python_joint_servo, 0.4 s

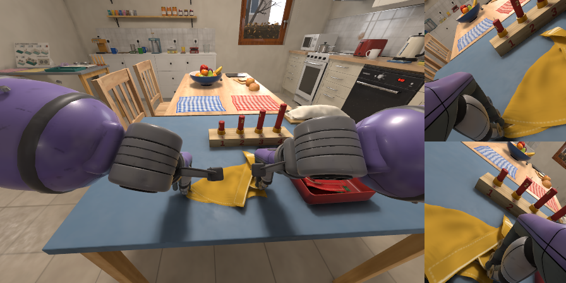R joints 136 57 -93 138 -124 84 -96, 483 -142 27, 1 0 -100, 100 0 1, 0, tips 13 38 124, 20 45 124, 4 48 124, -12 50 121. L joints 149 34 -107 133 60 -82 104, 480 51 26, 2 0 -100, -100 -1 -2, 0, tips 13 -37 125, 20 -49 125, 4 -46 124, -13 -47 122. Torso joints 201. Base. Camera 235 -4 337, 82 -4 -57, -5 -100 0
right.servo_j([2.366, 0.990, -1.630, 2.411, -2.164, 1.458, -1.677])
right.gripper.move(0.000)
right.move_thumb(0.013, 0.038, 0.124)
right.move_index(0.020, 0.045, 0.124)
right.move_middle(0.004, 0.048, 0.124)
right.move_ring(-0.012, 0.050, 0.121)
left.servo_j([2.600, 0.600, -1.869, 2.326, 1.039, -1.428, 1.814])
left.gripper.move(0.000)
left.move_thumb(0.013, -0.037, 0.125)
left.move_index(0.020, -0.049, 0.125)
left.move_middle(0.004, -0.046, 0.124)
left.move_ring(-0.013, -0.047, 0.122)
torso.move(0.201)
base.move(0.000, 0.000, 0.000)

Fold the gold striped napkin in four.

right.servo_j([2.386, 0.990, -1.611, 2.409, -2.129, 1.470, -1.688])
right.move_thumb(0.015, 0.042, 0.123)
right.move_index(0.021, 0.048, 0.125)
right.move_middle(0.004, 0.049, 0.125)
left.servo_j([2.618, 0.605, -1.849, 2.323, 1.072, -1.434, 1.798])
left.move_thumb(0.016, -0.056, 0.119)
left.move_index(0.019, -0.039, 0.121)
left.move_middle(0.004, -0.045, 0.124)
